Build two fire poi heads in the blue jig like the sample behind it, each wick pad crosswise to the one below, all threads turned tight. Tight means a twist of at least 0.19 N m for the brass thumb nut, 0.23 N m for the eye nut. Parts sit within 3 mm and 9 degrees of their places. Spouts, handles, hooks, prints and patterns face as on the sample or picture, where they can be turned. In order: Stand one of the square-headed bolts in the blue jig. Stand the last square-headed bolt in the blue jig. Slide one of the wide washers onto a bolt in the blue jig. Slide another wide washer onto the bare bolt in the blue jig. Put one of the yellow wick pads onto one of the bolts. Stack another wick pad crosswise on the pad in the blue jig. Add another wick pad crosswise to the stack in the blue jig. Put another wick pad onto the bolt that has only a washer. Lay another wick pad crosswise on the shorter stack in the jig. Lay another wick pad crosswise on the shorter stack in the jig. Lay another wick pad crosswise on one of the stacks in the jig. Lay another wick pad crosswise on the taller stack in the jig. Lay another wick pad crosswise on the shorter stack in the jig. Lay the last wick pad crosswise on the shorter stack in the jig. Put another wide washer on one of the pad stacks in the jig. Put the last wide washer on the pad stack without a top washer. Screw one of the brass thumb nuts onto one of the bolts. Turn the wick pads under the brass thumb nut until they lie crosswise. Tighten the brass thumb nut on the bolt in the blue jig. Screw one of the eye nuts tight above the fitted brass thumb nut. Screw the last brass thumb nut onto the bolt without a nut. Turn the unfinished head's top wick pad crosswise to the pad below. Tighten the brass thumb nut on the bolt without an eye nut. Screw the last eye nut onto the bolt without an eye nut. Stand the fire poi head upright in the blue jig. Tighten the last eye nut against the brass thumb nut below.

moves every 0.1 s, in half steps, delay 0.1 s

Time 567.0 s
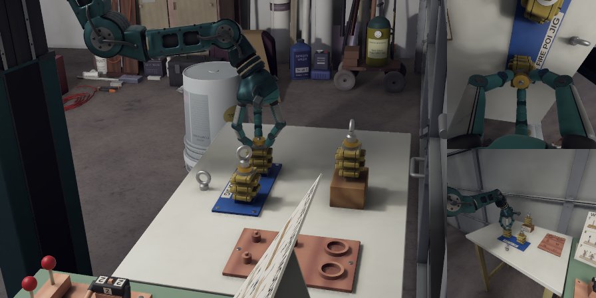C525 R512638564500600500414500550033t500475653i522512652m479512653e432578581

hold
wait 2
Rt500505500i497498500m504498500
Ri496498500
Rt500505500m504497500
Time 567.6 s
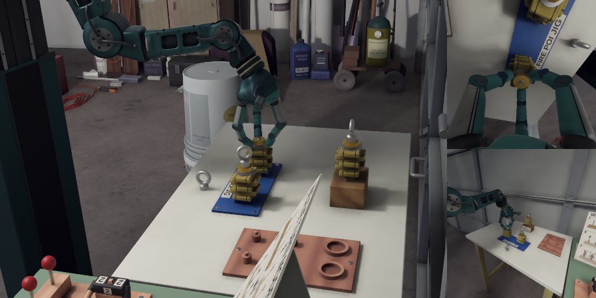C525 R512638564500600501413500549032t500476653i521512652m479512653e431578580

Rt500500499i496498500m502499500
Rt500502499i499499500m502499499
Rt500507497i494496497m507496496
Rt500511496i490494494m512493494
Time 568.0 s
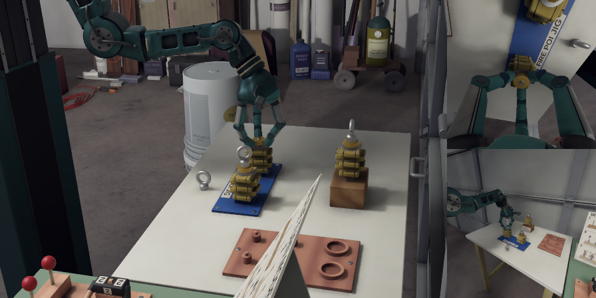C525 R512638564500600501413499549026t500479652i518511653m481511653e431578580

Rt500509497i491495495m510494495
R500500500500510500500t500508497
R498500501498536501500
R498500501498564501500
